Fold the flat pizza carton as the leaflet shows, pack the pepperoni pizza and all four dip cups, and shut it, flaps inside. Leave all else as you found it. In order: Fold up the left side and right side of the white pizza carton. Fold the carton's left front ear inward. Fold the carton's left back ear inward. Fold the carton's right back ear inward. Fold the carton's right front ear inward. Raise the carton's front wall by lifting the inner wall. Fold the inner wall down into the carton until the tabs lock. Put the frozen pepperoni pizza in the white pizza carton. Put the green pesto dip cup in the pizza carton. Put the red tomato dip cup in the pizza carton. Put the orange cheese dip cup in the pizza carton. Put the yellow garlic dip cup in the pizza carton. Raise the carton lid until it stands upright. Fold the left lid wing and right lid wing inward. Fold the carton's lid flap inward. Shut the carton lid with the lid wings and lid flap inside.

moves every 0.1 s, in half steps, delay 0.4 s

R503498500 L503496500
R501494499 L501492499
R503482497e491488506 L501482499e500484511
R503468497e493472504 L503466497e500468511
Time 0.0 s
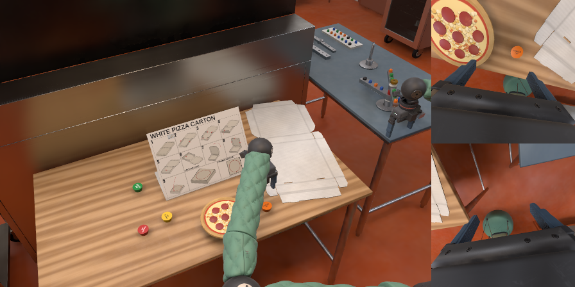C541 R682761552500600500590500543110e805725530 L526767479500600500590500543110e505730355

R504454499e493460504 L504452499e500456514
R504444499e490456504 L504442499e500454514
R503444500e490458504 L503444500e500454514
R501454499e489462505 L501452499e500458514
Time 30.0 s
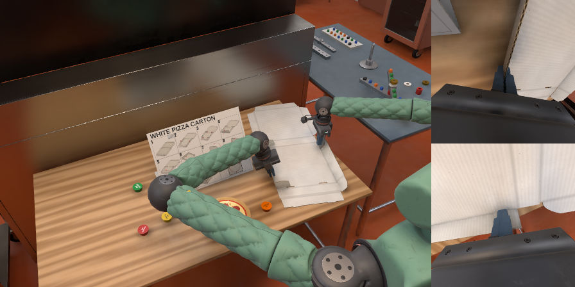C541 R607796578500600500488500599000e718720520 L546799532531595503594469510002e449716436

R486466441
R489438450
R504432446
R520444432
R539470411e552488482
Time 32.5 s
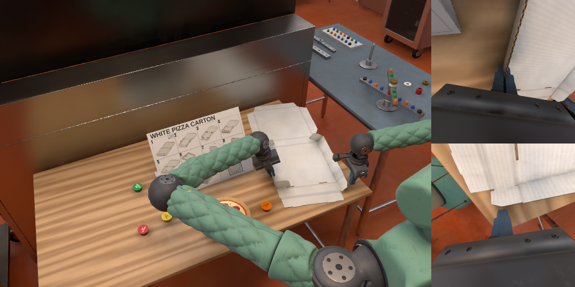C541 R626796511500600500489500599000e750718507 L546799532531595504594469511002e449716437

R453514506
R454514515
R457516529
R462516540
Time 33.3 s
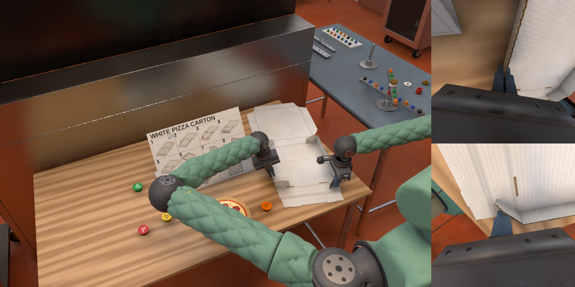C541 R609797514500600500489500599000e733720515 L546799532531595504594469511002e450717437

R519502541
R524496537
R513494539
R495492547
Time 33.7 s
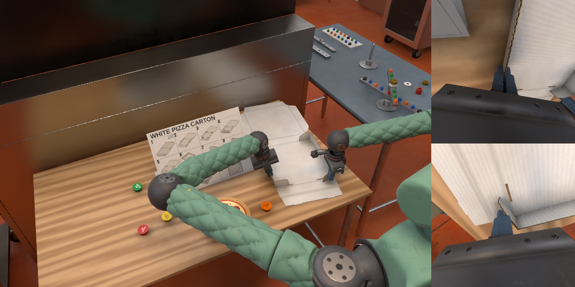C541 R608798524500600500489500599000e732719516 L544799533528596506595471514003e450714437

R486480548
R485460538e473482509
R487434523e482468505
R491420513e486466503
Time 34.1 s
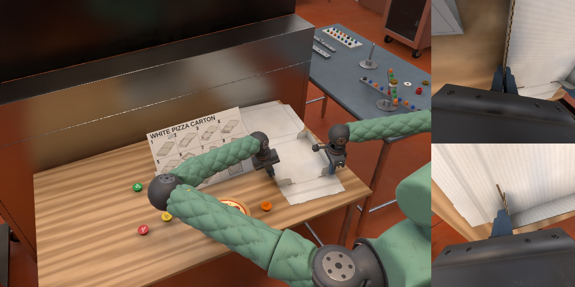C541 R610797530500600500489500599000e734719515 L546799533531595505594469514004e449715437

R497440505
hold
hold
hold
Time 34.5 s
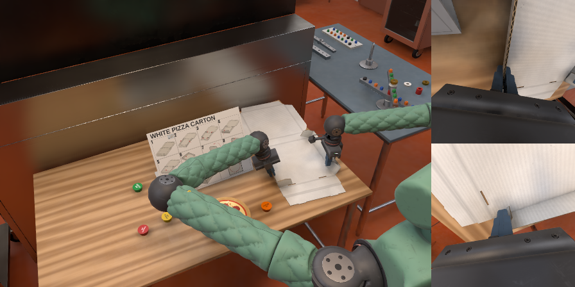C541 R607788539500600500489500599000e730713516 L546799532532595502594468513002e450716437

R501498498
hold
hold
R513496461502518511540 L501500498502500501500
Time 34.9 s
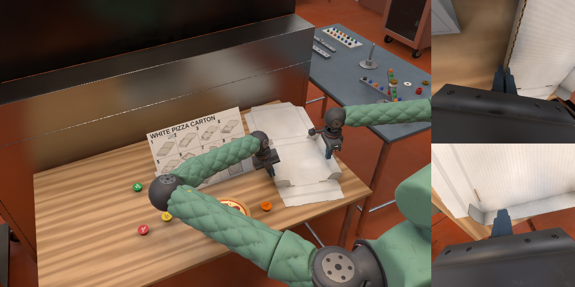C541 R607783539500600500489500599000e730711516 L547799532531595502594469512002e450716437

R527496425505536522540 L501494498499500502500
R538496405506546528540 L501486498496498502500
R538496405508546529540e584524459 L503480499493498500500
R535496406506546528540e579518459 L501480498491498499500
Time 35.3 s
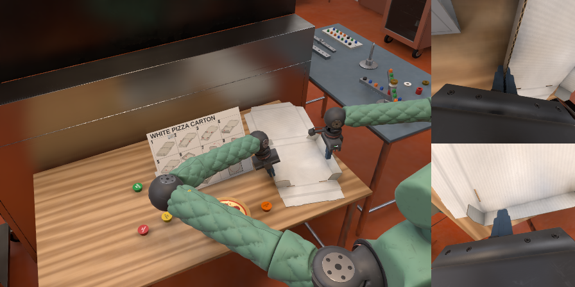C541 R607783539499600500490500600000e733712515 L547799532532595502594469512002e450716437

R533498409506546528540 L500486500491496499500
R531506413505546529540 L500492500
R528516425506542528522 L500496500
R518532450508526524500
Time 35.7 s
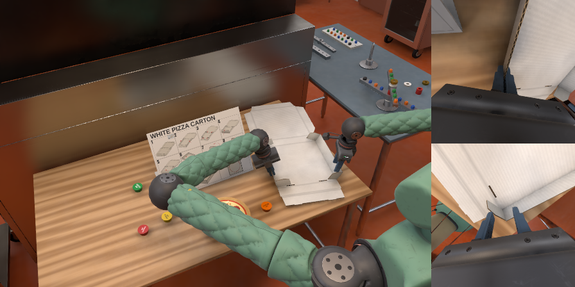C541 R613783523484598507518496598048e747715508 L546797532531595499594469514002e450715438

R507550474509510523500
R499562494511500519500e527556477
R497564508511498517500e522550481
R491544528507500512500e502534494
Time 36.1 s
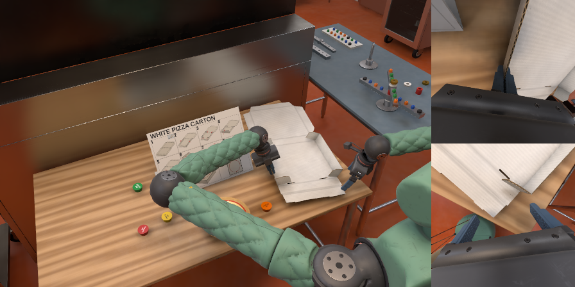C541 R620785504467592521551499586110e764724497 L546795532532595496594469516002e451714439

R489524543e492516505
R489506536 L499502497502500501500
R495498516 L501510496506500502500
R498492506 L502512494509502501500
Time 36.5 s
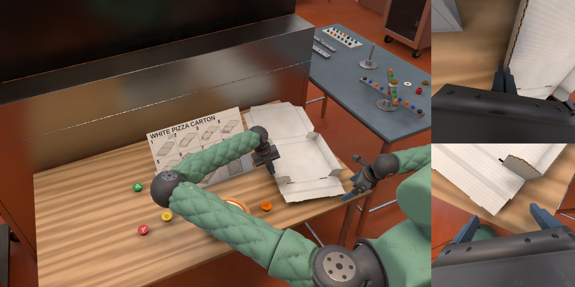C541 R620797504455585527552500585110e769733493 L546795533532595496594469516002e451715439

R499490504498500499500 L502512494509502501500
R496482507487500501500 L501512496509502501500
R493476510476500504500 L501512496509504501500
R494476513469500504500
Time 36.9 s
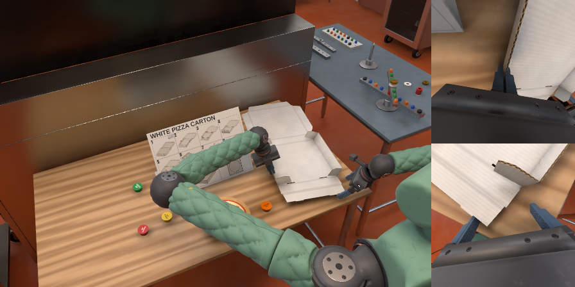C541 R618799510454585528553500585110e768733494 L546797533531595499594470517002e450715438

R495478516468500501500
R494478524472494503500
R494476532477490506500
R495476537483490508500
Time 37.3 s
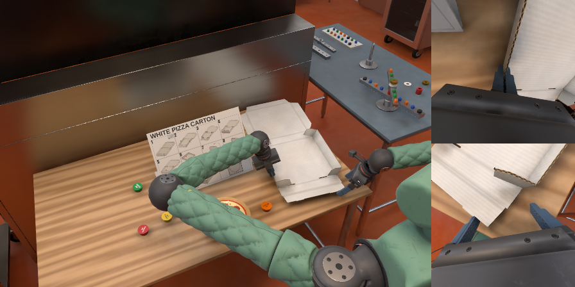C541 R618796511454586520552508585110e768731494 L546799532530595504594469516002e450716437

R495476537489490510500e494500506
R497484522494494506500e490498508
R499490509498498503500
R500496500
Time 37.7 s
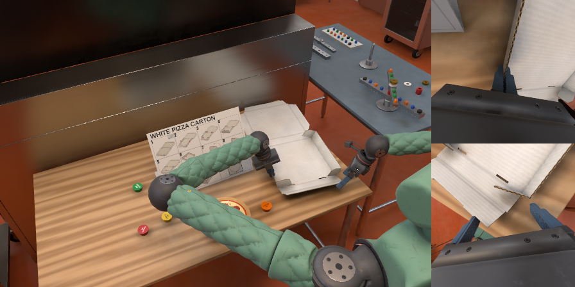C541 R617792516451587498546528585110e767729495 L546799532531595504594469516002e449716437

hold
hold
R493490526493502496500 L499502497502496501500e508500513
R483486551487506494500 L501502498502488501500e505498508
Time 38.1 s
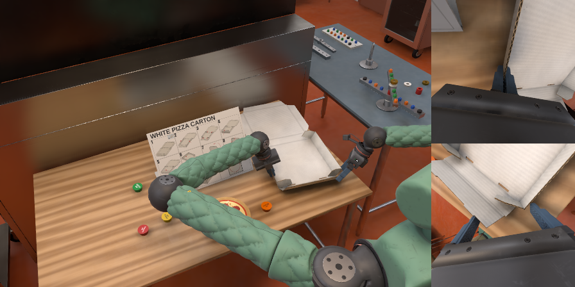C541 R616790520447585492541533585110e767728495 L547799532531595505594469516003e449717436

R478484548484518492500 L500502500502490501500
R477490524482528491500
R477488509482532491500 L503500499500502507500
R477490506485532490500 L504500498498502513500
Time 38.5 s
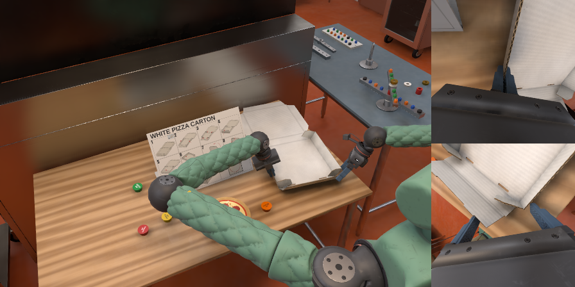C541 R615789524449585490542535584110e763727498 L546799532530595505593469520002e449715436

R475492505485532490500 L506500499499502521500
R472494506485532490500 L504500498495504526500
R471496505487532491500 L504500498496504528500
R472498506487532491500 L504500498496504528500e543472552
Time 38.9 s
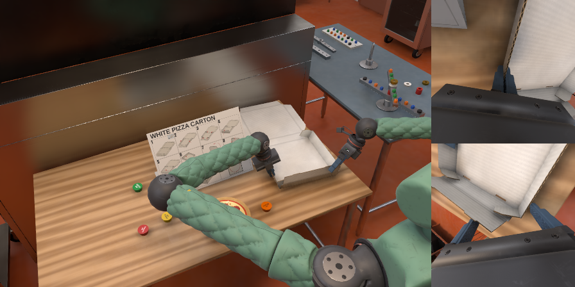C541 R612787529452587488556541572110e759726501 L546799533529596506593471523002e450715437

R477498506488530492500 L505500496497504522500
R480500509488526492500e464492522 L504500498498504518500
R485500505493516496500
hold
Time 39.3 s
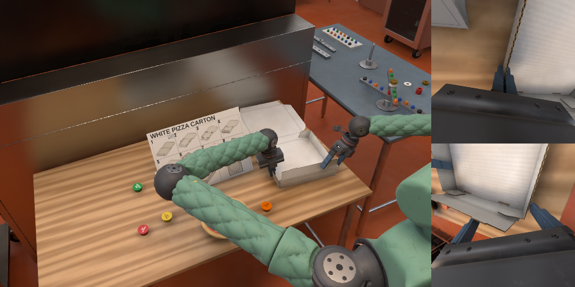C541 R606787531456589490575543551110e751723506 L547799533510599501596490524002e457708446

R496500499
R496500499500502500500
hold
hold
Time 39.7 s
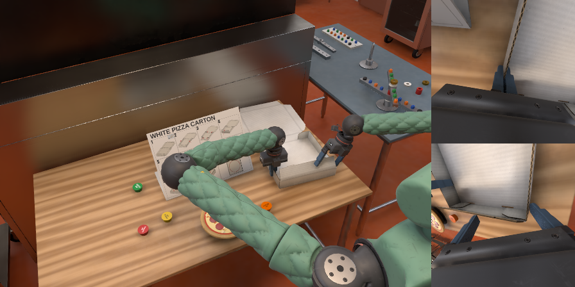C541 R603787532459591490583542537110e747721508 L547799533500600499597500524002e460705449

R497500501
R495502508501500496500
R494504517500500488500
R490510520502502482500 L505500496502502501500
R490514520505504477500 L503502495500500500500
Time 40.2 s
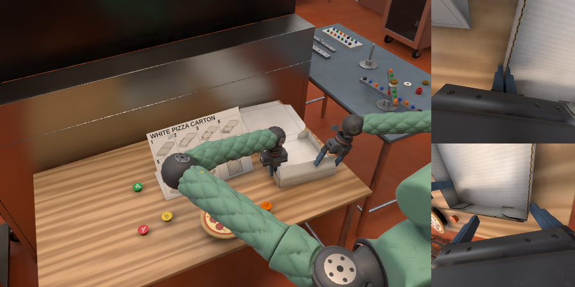C541 R603787532459591490583542536110e747721508 L547799533500600499597500524002e460705449

R489516524509498475500 L502502497500500500500
R490514534512488474500 L502502497501498498500
R495514540514472475500
R503514540515460477500e437484523
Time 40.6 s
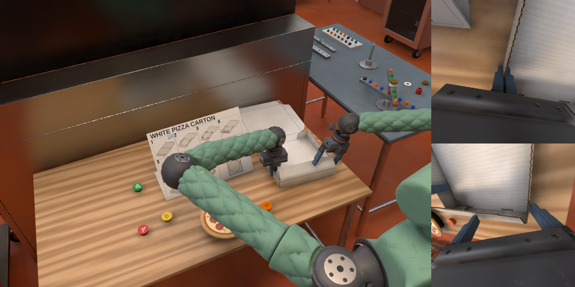C541 R602788535465593490586536536110e743719511 L547799533500600499597500525002e460705449

R511514534513452480500e448486518
R518512531512450482500
R521512523508452481500
R521508519504450479500
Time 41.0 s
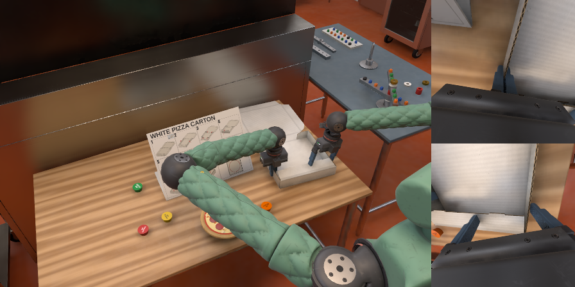C541 R600791542482598495587519546110e731715516 L547799533500600500596500527002e460705449

R522508517500450481500
R521508516496452483500
R516506508499468487500e471498508
R511504502
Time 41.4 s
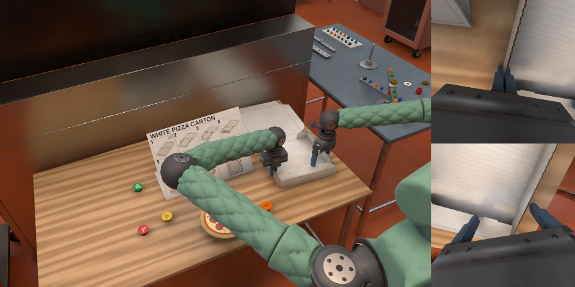C541 R602793549497600497565504576110e723712518 L547799533500600500596500527002e460705449

hold
R508502498502496497500
hold
L498502499502502501540
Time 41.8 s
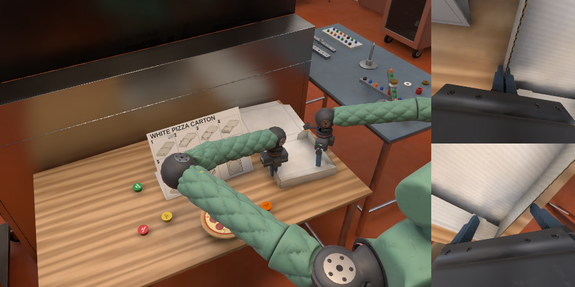C541 R604794552506600496544501590110e720711519 L547799533500600500596500527002e460706449

L498502499502502501540
L498500499500500500540
L501496498500500500540
L501496498500500500528
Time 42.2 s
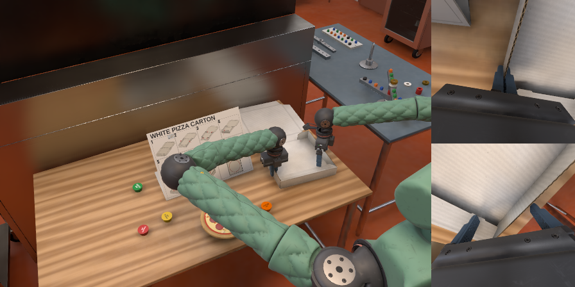C541 R605794552506600496544501590110e720710519 L547799533500600500596500527002e460706449

hold
R504502498
hold
L503472499
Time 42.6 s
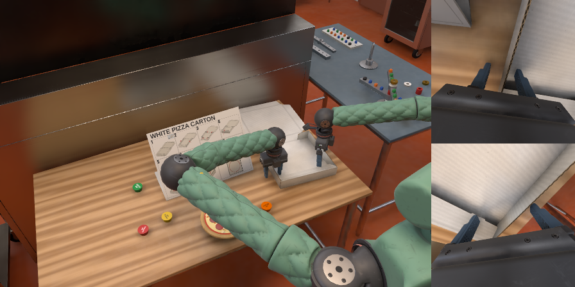C541 R605794552507600496543501590110e720710519 L547800533500600500596500526070e460706449

L504428498e504470501
L508408495502508501500
L516422494500522500500
L524454489499538502500
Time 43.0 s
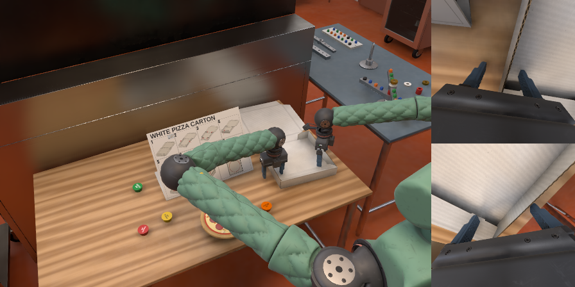C541 R605794552507600496543501590110e720710519 L547800533500600500596500526070e460706449

L532472492500556500500e519498522
L535488490500566500500e517500521
L536494488500570500500
L535496487499568502500
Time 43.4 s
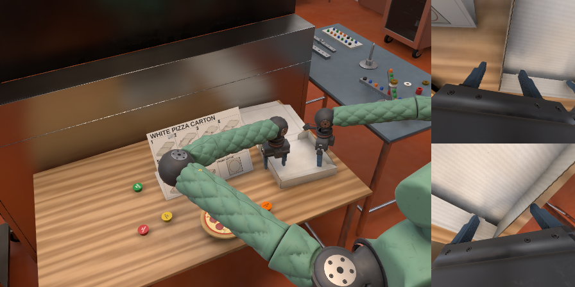C541 R605794552507600496543501590110e720710519 L549784532500600500599500516070e459699447

L538494486500568500500
L538494486500570500500e520508525
L538494486500570500500e521506526
L536494488500570500500e521510526
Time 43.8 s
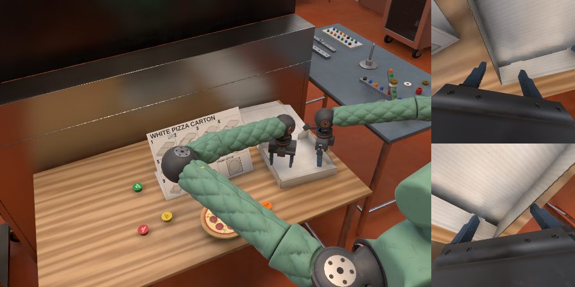C541 R605794552507600495543501590110e720710519 L556782530500600500593500464070e462698450

L536498488500568500500e520514525
L534504489500566500500e521516526
L530512491500558500500e520518525
L522532493500540500500e516528523
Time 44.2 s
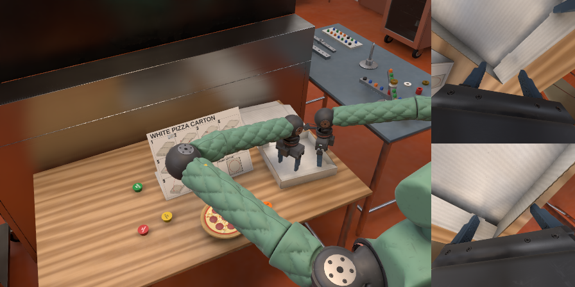C541 R605794552507600496543501590110e720710519 L563781527500600500569500428070e464698453

L511558498500518500500e513538520
L503574502e510544518
L498576506e511548519
R503508495501498496500 L498558506e509538515
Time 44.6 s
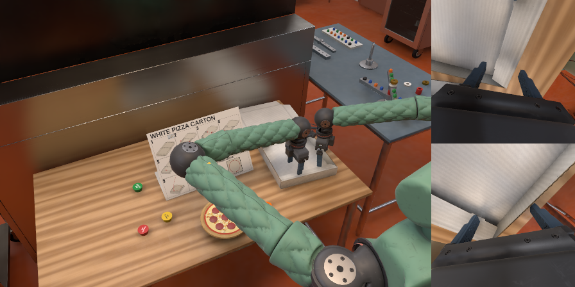C541 R605794552507600496543501590110e720710519 L569783526500600500531500405070e467700456

R504522491498498492500 L499528502
R502526489499498490500
R501518491500498493500
hold
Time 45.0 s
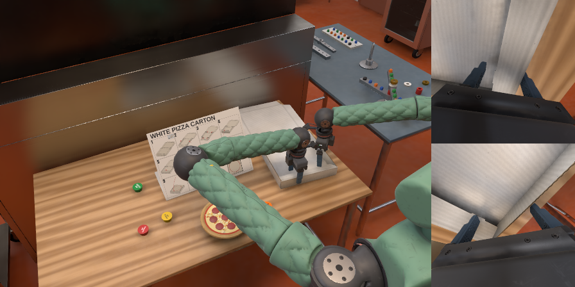C541 R605794552507600495543501590110e719710519 L570799527500600499527499404070e469708460

hold
hold
L505498484500500500460
L509498472500500500460
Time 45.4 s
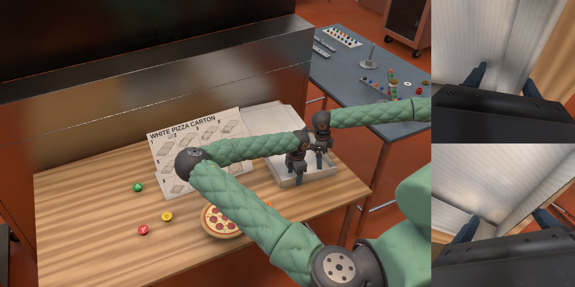C541 R605797550512599493542502591110e717711520 L570800527500600500527500404070e469709460

L507498471498500499460
R501500498 L506498480494500498460
R500486507505500503500 L504498486492500497490
R499464516506500509500 L504498486489500498490
R502446511507500514500 L504498486488500497490
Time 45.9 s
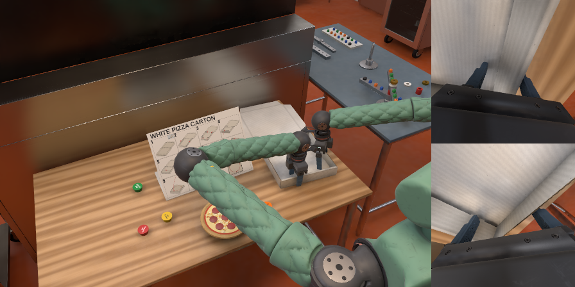C541 R605797550512599493542502591110e717711520 L571800523500600500527500404043e468709459

R504438498510500518500 L506496487489500498490
R507450474507500514500 L504498491492500497494
R513472454e528492490 L502498494494500498494
R514496449 L501500496497500498494
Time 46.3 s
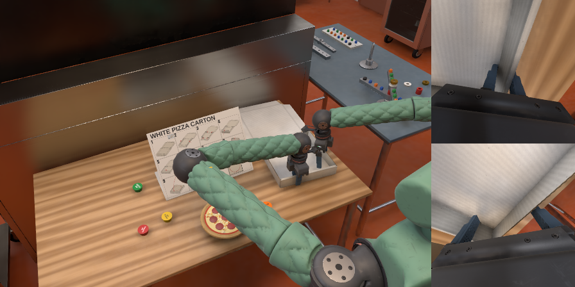C541 R605795552509599495542501591110e718710520 L571800521501600496527496404021e468709459

R511508457500500500500 L501500496497500498495
R505510474 L501502496494500498495
L501500498494500498495
hold
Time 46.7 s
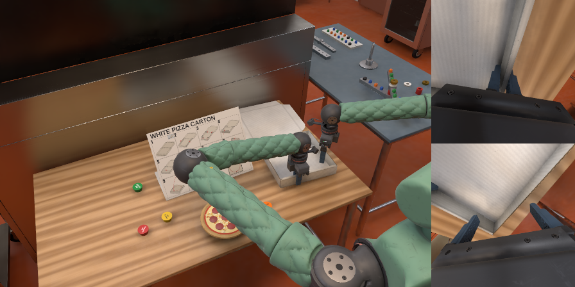C541 R607785547500600500541500591110e728707516 L572800520502600493527493404010e468710459

hold
L501502496
hold
hold
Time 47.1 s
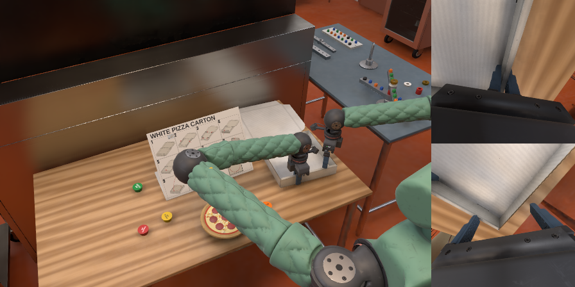C541 R608787543500600500542500591110e729708516 L572800520501600495527495404009e468710459

R501504498
R501510498
R501516498
R501520498
R501524498
R501528498
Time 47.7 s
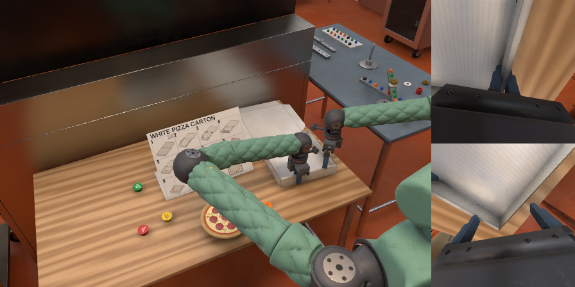C541 R608788543500600500542501591110e729708516 L572800520501600496527496404009e468710459

R503528499
R503528499
hold
hold
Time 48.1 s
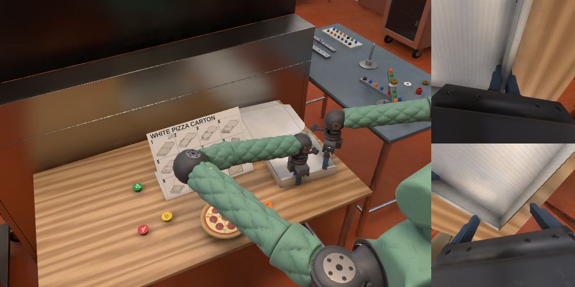C541 R608789542498600497541503591110e730710516 L572801520501600496527496404009e468710459

L501494496489500498510
L501494496489500498505
L501494496
hold
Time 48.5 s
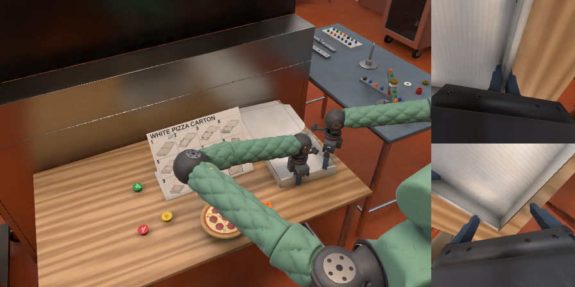C541 R608789542498600496541505591110e730711516 L572801520501600496527496404009e468710459

hold
hold
hold
R503526499
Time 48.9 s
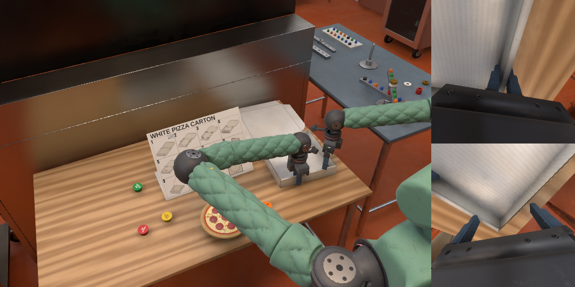C541 R608790543498600496541505591110e730711516 L572800520502600492527492404014e468710459

R503528499508500491500
R503532499
R501534498508500491500
hold
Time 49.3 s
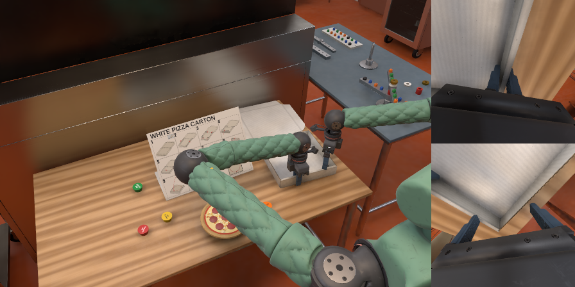C541 R608790543498600496541505591110e730711516 L572800520502600491527491404014e468711459

R503534499
hold
hold
hold
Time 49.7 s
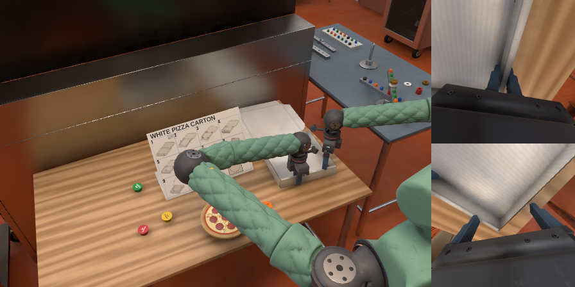C541 R608790543499600493541506591110e729711516 L572800520502600491526491404014e468711459

hold
hold
L499496497
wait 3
L499498497500500500540
L499498497500500500540
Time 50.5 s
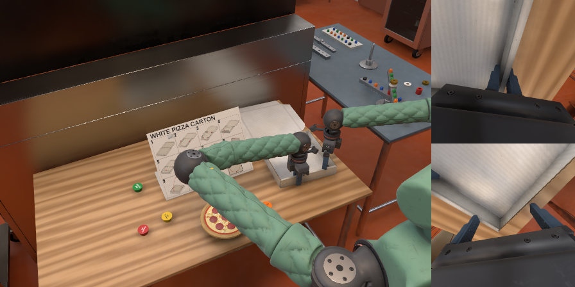C541 R608790543499600493541507591110e729711516 L572800520502600491526491404014e468711459

L499498497500500500540
L499498497500500500540
L500498500500500500540
L500498500500500500540
L499500502500500500529
hold
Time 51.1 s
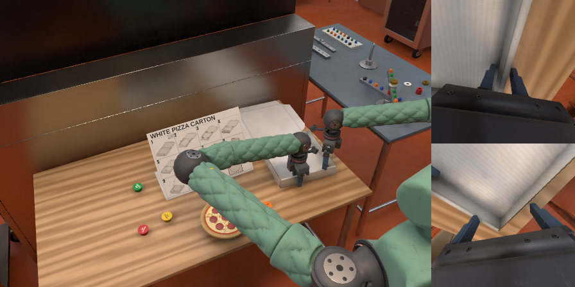C541 R608790543499600493541507591110e729711516 L572800519502600492527491404053e468711459

hold
hold
L498478499e505490503
L500434500e499466494
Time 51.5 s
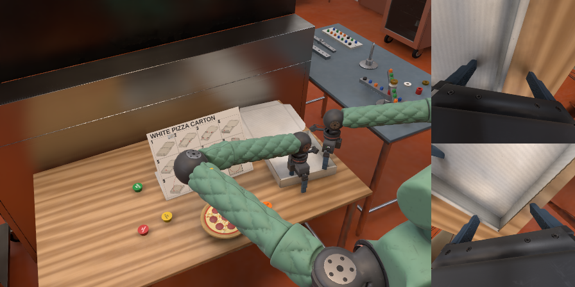C541 R608790542499600493541507591110e728711516 L572800519502600492526492404109e468711459

R502510497e482490505 L493404496e493456486
R502470497514502493500e483474504 L482406488499500497500e481460474
R486444488513498494500e481464504 L460434474501498496500e462480456
R460438469510492499500e468470508 L430464457503498495500e443502434
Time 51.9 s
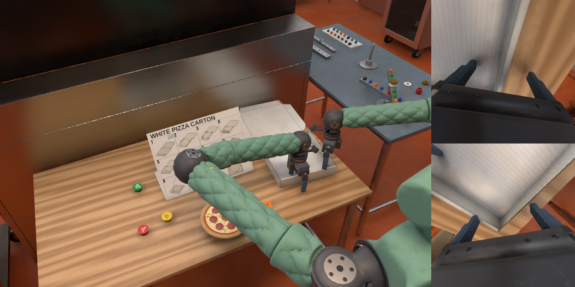C541 R608790543499600493541507591110e728711516 L571797520502600492526492404110e468710459

R437462450507486504500e452488514 L409490445503500495500e429516415
R421486439505482508500e439504520 L403500444504500493500e428520405
R413500439502480508500e431512522 L405502448504500493500e431520400
R412504438502480508500e424516522 L407504449504500493500
